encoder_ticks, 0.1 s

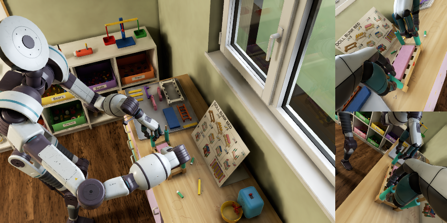R joints 82 35 -69 76 103 -81 -81, 715 -118 135, -1 -1 -100, -43 90 0, 15, tips 22 41 152, 34 76 154, 8 76 153. L joints 34 21 -28 123 11 -90 25, 604 80 136, 0 1 -100, -98 19 0, 15, tips 22 -40 153, 34 -75 154, 8 -76 154. Torso joints 496. Base. Camera 843 -1105 1564, -8 70 -71, 100 6 -5
2977,2441,1258,2916,3217,1124,1123,15,22,41,152,34,76,154,8,76,153,2437,2281,1733,3446,2172,1028,2332,15,22,-40,153,34,-75,154,8,-76,154,496,0,0,2048

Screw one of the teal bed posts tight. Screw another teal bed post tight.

2947,2510,1267,3025,3156,1301,1386,0,23,56,147,32,70,152,8,70,151,2472,2358,1736,3415,2413,1124,2120,0,22,-51,150,33,-71,153,9,-70,152,495,0,0,2048
